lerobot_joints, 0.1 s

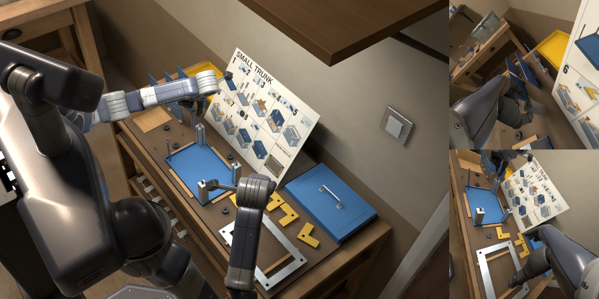R joints 58 49 -67 120 57 -89 2, 422 -148 217, 0 0 -100, 77 64 0, 96, tips 15 -12 123, 21 106 124, 4 106 125, -13 107 122, -28 104 102. L joints 34 56 -64 71 12 -112 105, 549 337 119, 0 0 -100, 0 -100 0, 21, tips 15 -22 124, 15 -72 125, 6 -43 74, -10 -41 66, -21 -39 60. Torso joints 655. Base. Camera -33 -646 1222, 38 53 -76, 81 -59 0
{"right_j1.pos": 58.3, "right_j2.pos": 48.7, "right_j3.pos": -67.3, "right_j4.pos": 120.4, "right_j5.pos": 56.7, "right_j6.pos": -88.7, "right_j7.pos": 2.4, "right_grip.pos": 100, "right_thumb_x.pos": 15.0, "right_thumb_y.pos": -12.0, "right_thumb_z.pos": 123.1, "right_index_x.pos": 21.1, "right_index_y.pos": 105.7, "right_index_z.pos": 124.2, "right_middle_x.pos": 4.0, "right_middle_y.pos": 106.3, "right_middle_z.pos": 125.3, "right_ring_x.pos": -12.5, "right_ring_y.pos": 106.7, "right_ring_z.pos": 121.6, "right_little_x.pos": -28.1, "right_little_y.pos": 104.4, "right_little_z.pos": 102.2, "left_j1.pos": 34.2, "left_j2.pos": 55.5, "left_j3.pos": -64.0, "left_j4.pos": 70.8, "left_j5.pos": 12.5, "left_j6.pos": -111.8, "left_j7.pos": 105.2, "left_grip.pos": 22, "left_thumb_x.pos": 14.5, "left_thumb_y.pos": -21.7, "left_thumb_z.pos": 123.9, "left_index_x.pos": 15.1, "left_index_y.pos": -71.7, "left_index_z.pos": 124.9, "left_middle_x.pos": 6.2, "left_middle_y.pos": -43.2, "left_middle_z.pos": 74.0, "left_ring_x.pos": -9.8, "left_ring_y.pos": -40.5, "left_ring_z.pos": 66.0, "left_little_x.pos": -21.4, "left_little_y.pos": -39.2, "left_little_z.pos": 59.7, "t1.pos": 654.5, "forward.pos": 0.0, "left.pos": 0.0, "turn_left.pos": 0.0}

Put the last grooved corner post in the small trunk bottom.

{"right_j1.pos": 58.3, "right_j2.pos": 48.7, "right_j3.pos": -67.3, "right_j4.pos": 120.4, "right_j5.pos": 56.7, "right_j6.pos": -88.7, "right_j7.pos": 2.4, "right_grip.pos": 100, "right_thumb_x.pos": 14.9, "right_thumb_y.pos": -12.0, "right_thumb_z.pos": 123.1, "right_index_x.pos": 21.1, "right_index_y.pos": 105.6, "right_index_z.pos": 124.3, "right_middle_x.pos": 3.9, "right_middle_y.pos": 106.3, "right_middle_z.pos": 125.3, "right_ring_x.pos": -12.6, "right_ring_y.pos": 106.7, "right_ring_z.pos": 121.6, "right_little_x.pos": -28.2, "right_little_y.pos": 104.3, "right_little_z.pos": 102.2, "left_j1.pos": 34.1, "left_j2.pos": 54.6, "left_j3.pos": -64.4, "left_j4.pos": 70.0, "left_j5.pos": 11.9, "left_j6.pos": -110.5, "left_j7.pos": 105.5, "left_grip.pos": 21, "left_thumb_x.pos": 14.6, "left_thumb_y.pos": -21.5, "left_thumb_z.pos": 123.9, "left_index_x.pos": 14.9, "left_index_y.pos": -71.4, "left_index_z.pos": 124.8, "left_middle_x.pos": 6.1, "left_middle_y.pos": -43.3, "left_middle_z.pos": 74.3, "left_ring_x.pos": -9.8, "left_ring_y.pos": -40.7, "left_ring_z.pos": 65.6, "left_little_x.pos": -21.3, "left_little_y.pos": -39.3, "left_little_z.pos": 59.6, "t1.pos": 654.6, "forward.pos": 0.0, "left.pos": 0.0, "turn_left.pos": 0.0}
